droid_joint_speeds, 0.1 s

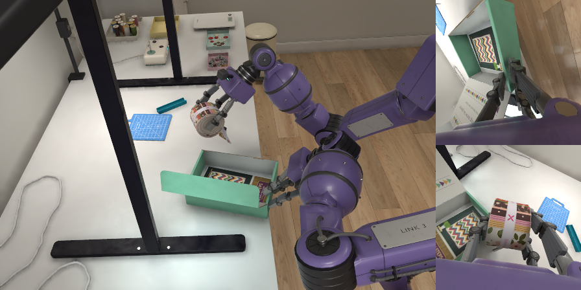R joints 60 33 34 106 41 -99 159, 698 -358 165, 69 24 -68, 33 -94 0, 63. L joints 109 35 -84 124 -144 91 9, 519 -125 71, 61 -17 -78, -75 21 -63, 15. Torso joints 317. Camera 628 599 896, 3 -75 -66, -100 0 -6

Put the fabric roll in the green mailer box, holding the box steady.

[0.01, -0.01, -0.02, 0.02, -0.01, -0.02, 0.03, 0.54, 0.00, 0.00, 0.00, 0.00, 0.00, 0.00, 0.00, 0.90, 0.000]
